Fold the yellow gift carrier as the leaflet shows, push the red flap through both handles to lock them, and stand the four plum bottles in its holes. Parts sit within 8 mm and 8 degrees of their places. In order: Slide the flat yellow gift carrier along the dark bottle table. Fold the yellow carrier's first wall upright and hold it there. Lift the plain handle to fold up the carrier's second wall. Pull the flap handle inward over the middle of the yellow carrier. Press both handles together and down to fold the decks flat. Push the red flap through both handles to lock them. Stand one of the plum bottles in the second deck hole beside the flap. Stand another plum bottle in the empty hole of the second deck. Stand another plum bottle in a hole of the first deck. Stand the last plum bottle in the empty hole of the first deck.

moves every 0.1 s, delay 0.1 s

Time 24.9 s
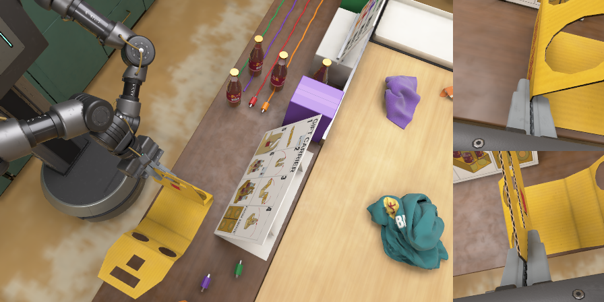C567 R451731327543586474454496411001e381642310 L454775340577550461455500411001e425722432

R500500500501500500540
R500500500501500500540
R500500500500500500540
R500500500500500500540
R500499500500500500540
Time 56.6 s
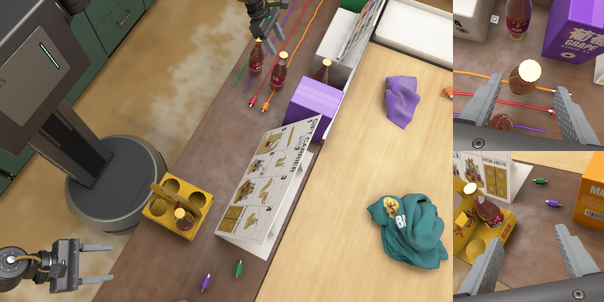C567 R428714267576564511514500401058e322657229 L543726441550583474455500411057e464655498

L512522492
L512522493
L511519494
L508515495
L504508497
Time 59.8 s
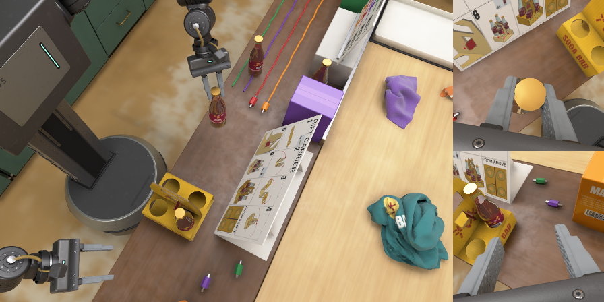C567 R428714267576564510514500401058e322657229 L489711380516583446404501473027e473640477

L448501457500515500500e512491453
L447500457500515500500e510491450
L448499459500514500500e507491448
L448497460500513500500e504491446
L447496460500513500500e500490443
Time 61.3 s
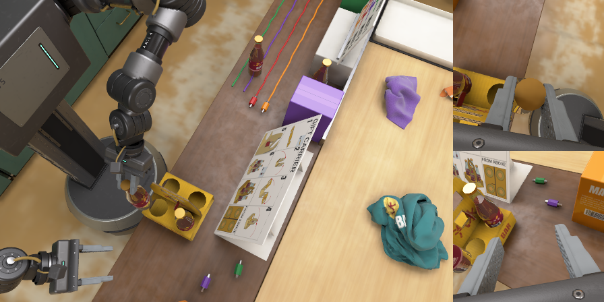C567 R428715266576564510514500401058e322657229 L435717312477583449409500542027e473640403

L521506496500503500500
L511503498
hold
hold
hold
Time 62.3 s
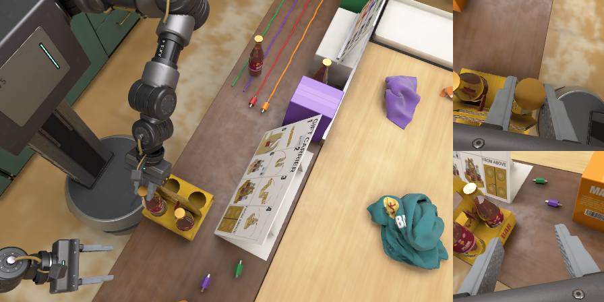C567 R428714267576564511514500401058e322657229 L442721310475583450411500545027e474642403

L499504501
L500504501
L500504501
L500504500
hold
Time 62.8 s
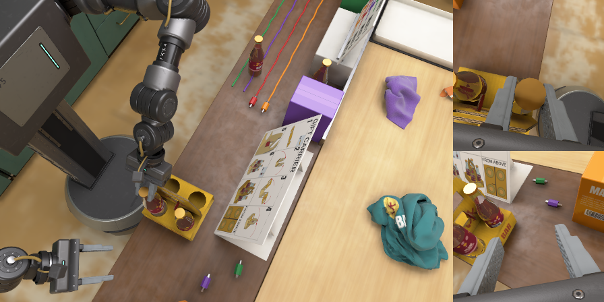C567 R428714267576564511514500401058e322657229 L442724310475583450411500545027e475645402

hold
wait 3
L499498502
hold
hold
L500505501
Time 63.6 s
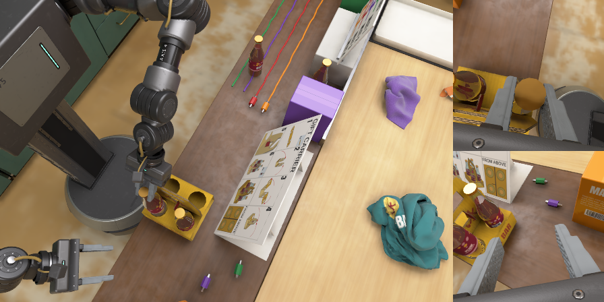C567 R428714267576564511514500401058e322657229 L442724311475583450411500545027e475645403

L500513501
L500519501
L500520500
L500519501
L499518501
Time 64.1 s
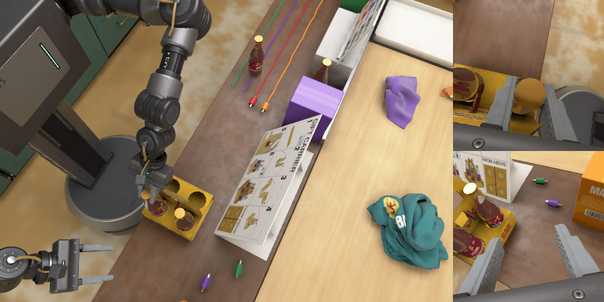C567 R428714267576564511514500401058e322657229 L442731311475583450411500545027e475650401

L500513501
L500507501
L500502501
hold
hold
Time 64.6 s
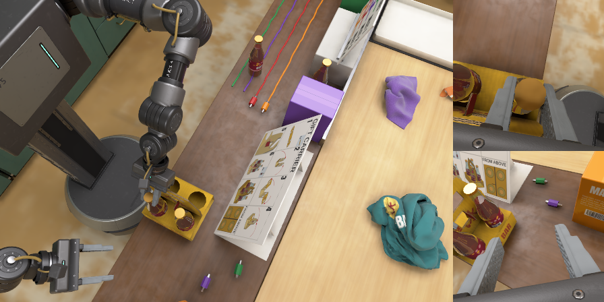C567 R428714267576564511514500401058e322657229 L442738311475583450411500545027e476655401

L500501500500500500531
hold
hold
hold
hold
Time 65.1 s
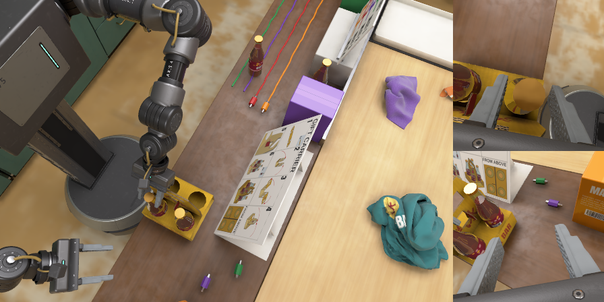C567 R428714267576564510514500401058e322657229 L442738311475583450411500545053e476655401

hold
L501495504
L503487508
L506479512
L508475515
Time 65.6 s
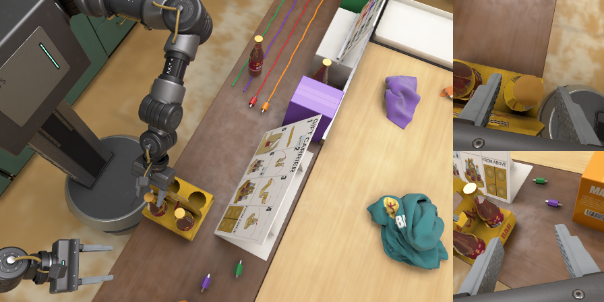C567 R428714267576564511514500401058e322657229 L443736312475583450411500545058e476654402

L514470515500497500500
L521465514498492500500e503474526
L530465518497488499500e504475534
L540469527497486499500
L545474535497485499500
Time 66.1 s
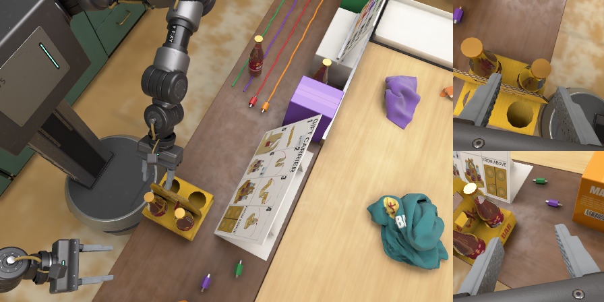C567 R428714266576564511514500401058e321657229 L454718322483581445406503533058e479640421

L548478540497485499500
L547483542496485499500
L547486542496484499500e499498553
L548489543497484498500e496498550
L547490543497485498500e494501547
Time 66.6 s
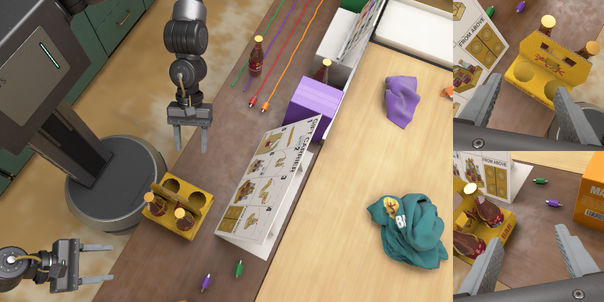C567 R428714267576564511514500401058e321657229 L478708341500578437400505507058e481638445

L547492544497485499500e493506546
L547494545497484499500e491507544
L547496546497484499500e490508541
L547498547497484499500e489510539
L547500547496484499500e489512535
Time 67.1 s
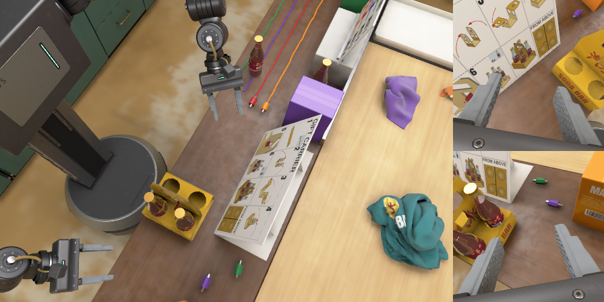C567 R428714267576564511514500401058e321657229 L503704365520574436403507478058e477641469

L546502547496484498500e488512533
L545504547497485498500
L544506547497485499500
L544508547497485499500
L544510547497484498500
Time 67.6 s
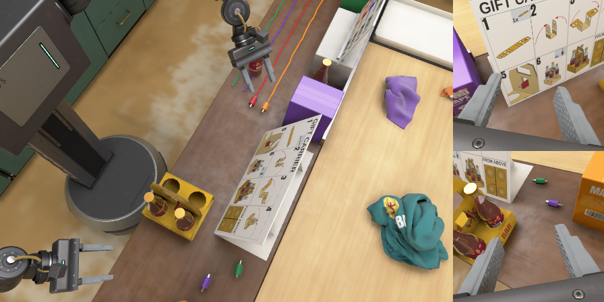C567 R428714267576564511514500401058e321657229 L530706393541569440415506448058e470650488

L544513548497484498500e494512513
L544514548496485498500e495510510
L544517547496485499500
L543520545497484499500
L541521541497485498500
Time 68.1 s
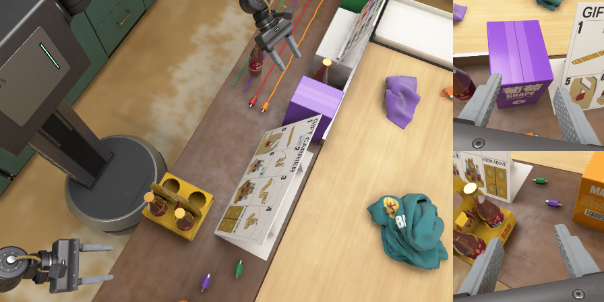C567 R428714267576564510514500401058e321657229 L552713416557564449430504428058e468655493

L539521536497486498500
L533520528498488499500
L527518519498491499500
L522516511498493499500
L518514506499494499500
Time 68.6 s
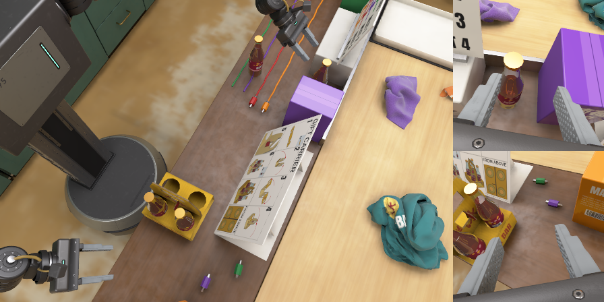C567 R428714267576564510514500401058e322657229 L572725434569561461450501413058e471664488

L512510502499495499500
L506505500
hold
hold
hold
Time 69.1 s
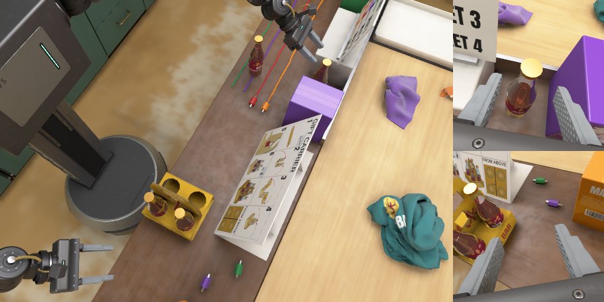C567 R428714267576564510514500401058e322657229 L577728435571560464455500411058e473666485

hold
hold
L500500499
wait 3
L507506496
L514512491
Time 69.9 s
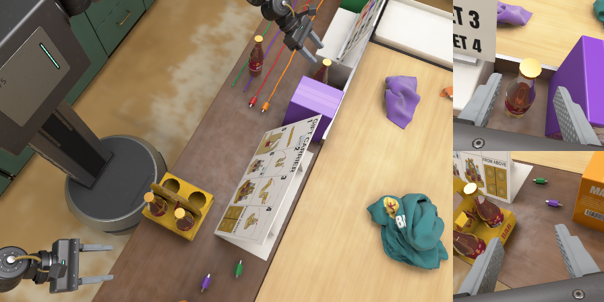C567 R428714267576564510514500401058e322657229 L577728435571560464455500411058e473666485

L518516489
L519516490
L516514491500500500500
L512510493
L507505496
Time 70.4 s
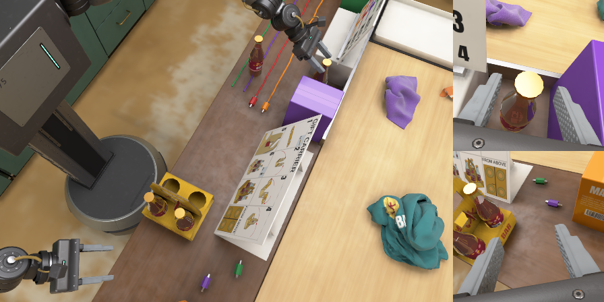C567 R428714267576564510514500401058e322657229 L585736430571560464454500411058e479672472

hold
L500500500
hold
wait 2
L500500500500500500460
L500499500500500500460
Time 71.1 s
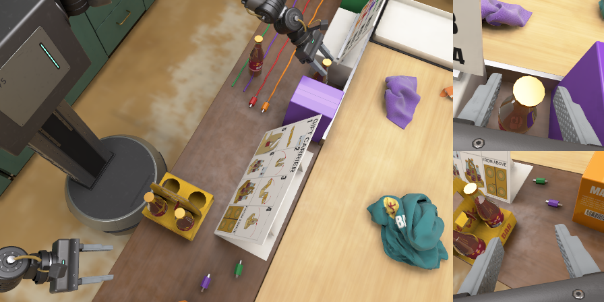C567 R428714267576564510514500401058e322657229 L587738429571560464455500411058e480674469

L500499500500500500460
L500500500500500500460
hold
hold
L500495500
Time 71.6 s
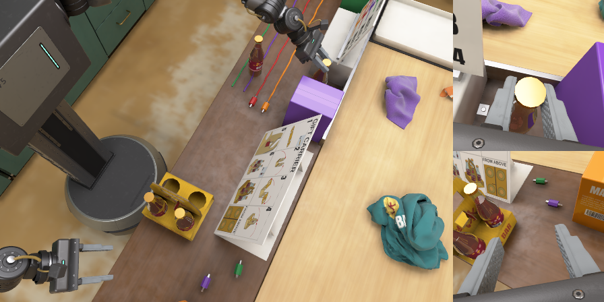C567 R428714267576564510514500401058e322657229 L587737429571560464455500411027e480674469

L500485500
L498473501500501500500
L491465504500503500500
Re501500500 L481458510500505499500e488471530
L472452513500508499500
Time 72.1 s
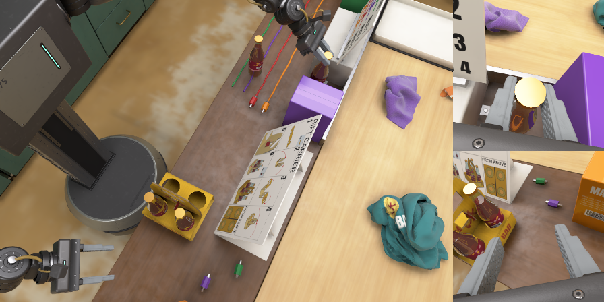C567 R428714267576564511514500401058e322657229 L585727430570561462452500412027e479668473

L464451512499510499500
L459449506499511500500
L456451496499511500500
L454453484499512499500
L453460473499512499500
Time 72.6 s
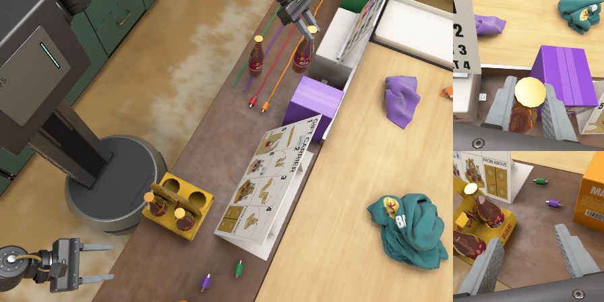C567 R428714267576564510514500401058e322657229 L565702433562561451437500422027e467653494

L455467464499512499500
L458475456499512499500e495489503
L460482450500512500500e501489496
L461487445500512500500e506488489
L462493443500512499500e509490485
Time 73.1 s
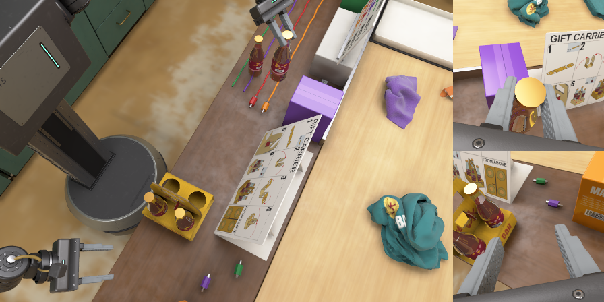C567 R428714267576564510514500401058e322657229 L540688408548561437421500439027e463646497

L464497443500512499500e512492481
L466500443500511500500e515493476
L467502443499512500500e516494473
L466505443500512500500e517495469
L466506444500512500500e516494467
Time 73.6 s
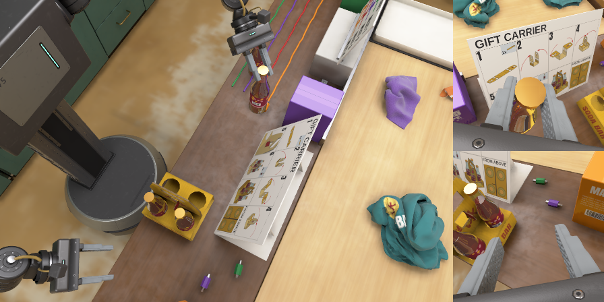C567 R428714267576564510514500401058e322657229 L523689381536560429410500455027e469643487

L465508445500512500500e516495464
L464510446500512500500e516498462
L465511448500512500500e515501460
L463514449500512500500e513501459
L462516449500513500500e512504457
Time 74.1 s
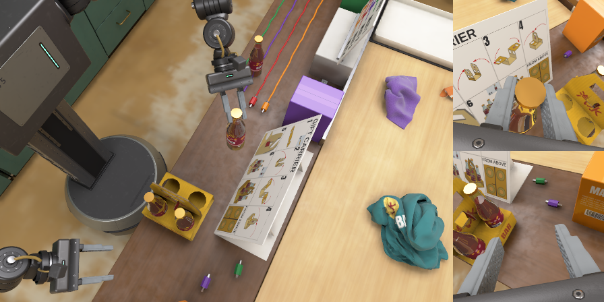C567 R428714267576564510514500401058e322657229 L504694351519561423403500476027e477642468

L461519451500513500500e511508456
L461522454500512500500e509511457
L463526458500512500500e508516459
L467527464500511500500e506519463
L473526471500510500500e503516467
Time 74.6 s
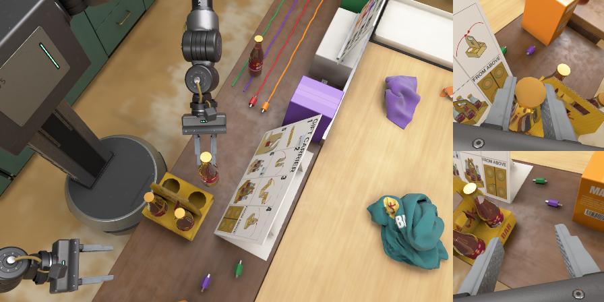C567 R428714267576564510514500401058e322657229 L482708324499561420400500501027e483649440

L479523479500508500500e501514473
L486519485500506500500e501514482
L489517489500505500500e501514487
L493512493e500507489
L496505498500501500500
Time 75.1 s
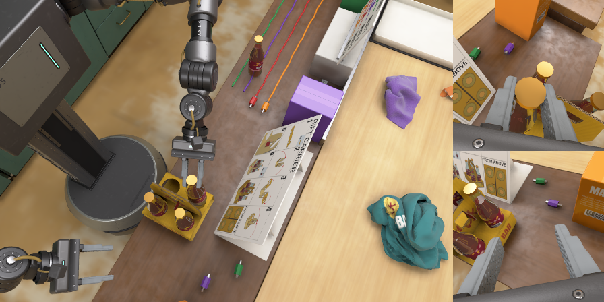C567 R428714267576564511514500401058e322657229 L475719316491561421401500512027e484656431

L499499500
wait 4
L500498501
hold
hold
hold
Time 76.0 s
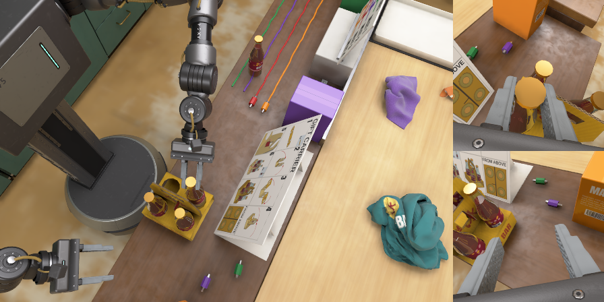C567 R428714267576564511514500401058e322657229 L474719316490561421401500512027e484656430

L500500501
L499502500
L499504500
L499504500
L499505501
L499504501
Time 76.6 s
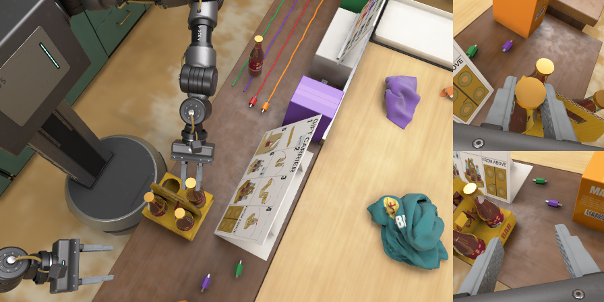C567 R428714267576564511514500401058e322657229 L474721315490561421401500512027e484657429

L500504501
hold
hold
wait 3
L499498500
L498498500
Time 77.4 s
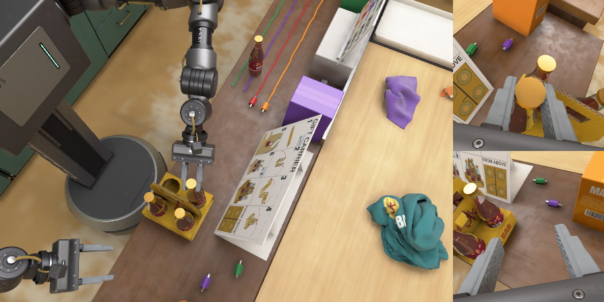C567 R428714267576564511514500401058e322657229 L474723315490561421401500512027e484659429

hold
hold
hold
L500509501
L500519501
L500526501
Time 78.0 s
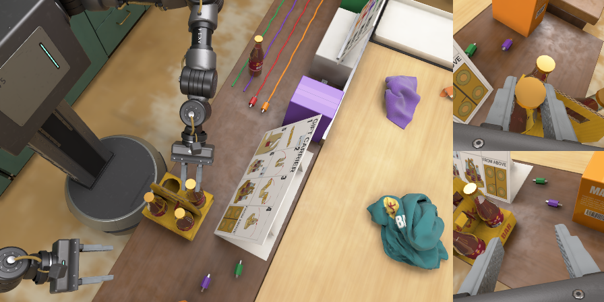C567 R428714267576564511514500401058e322657229 L474726315491561421401500512027e484662429

L500525501
L499521501
L499513501
L499505501
hold
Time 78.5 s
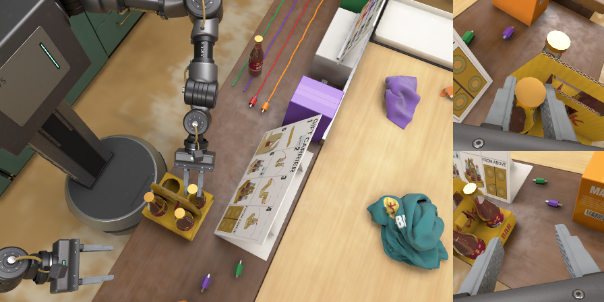C567 R428714267576564511514500401058e322657229 L474737315491561421401500512027e484669428

hold
hold
L500499500500500500500
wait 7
L500500500500500500531
hold
hold
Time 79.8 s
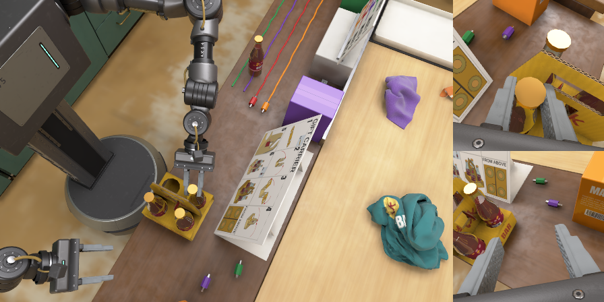C567 R428714267576564511514500401058e322657229 L474737315491561421401500512027e484669428

hold
hold
hold
L500499503
L500494509
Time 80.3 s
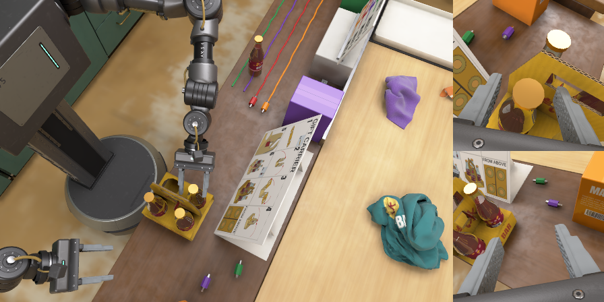C567 R428714267576564511514500401058e322657229 L474737315491560421401500512058e484669428

L502489516
L503485522
L505484527500499501500
L511490534500495501500
L518496541500489500500
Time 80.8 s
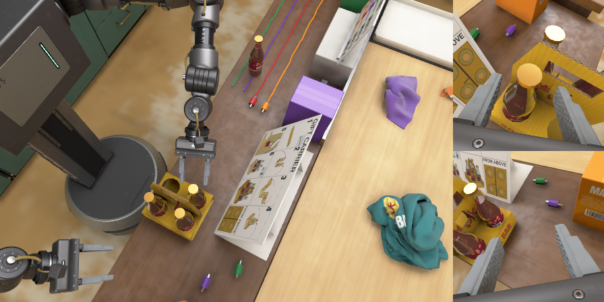C567 R428714267576564511514500401058e321657229 L476730326492560421401500510058e485664442

L523499549501485500500e496497546
L525500556501483501500e492495552
L523500558501483501500e489497552
L521499559501483500500e485499554
L520496559501482500500e482498552
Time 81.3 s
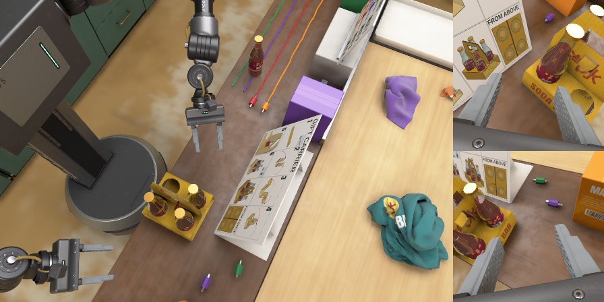C567 R428714267576564511514500401058e321657229 L487730351512561422401499484058e482663464

L517496560501482501500e478496551
L515495561501482501500e475499550
L515495560501482500500e473499547
L515495561501482500500
L515495562501482500500
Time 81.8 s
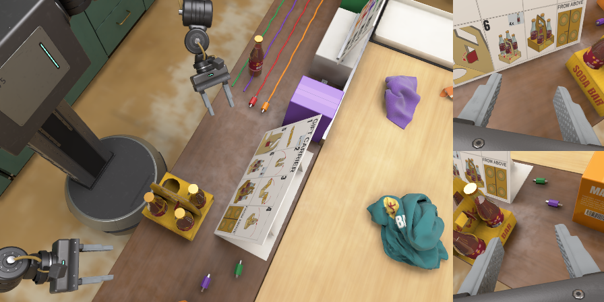C567 R428714267576564511514500401058e322656229 L497727387539563432414499450058e466662497

L515495563501482501500
L515496561501482501500
L516497562501481500500
L517497563501481500500
L518499563501482501500
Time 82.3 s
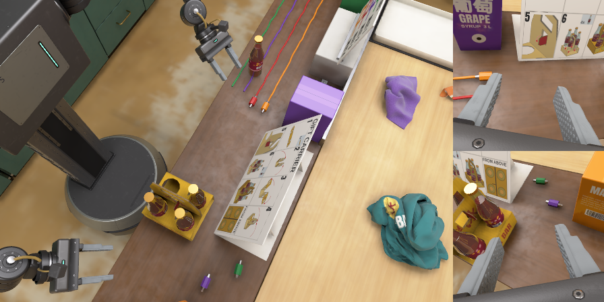C567 R428714267576564511514500401058e322657229 L505725417557564448433499426058e450664513

L518500560501482501500e469509520
L517501553501484500500e475509514
L516502545501486500500e481507510
L515502537501488500500e488504506
L512504529501490500500e493503503
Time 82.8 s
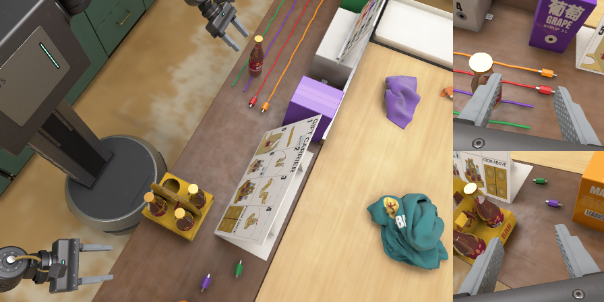C567 R428714267576564510514500401058e321657229 L514726449570565469460499408058e433669524

L511505524501492500500
L510505518500494500500
L506503509
hold
hold
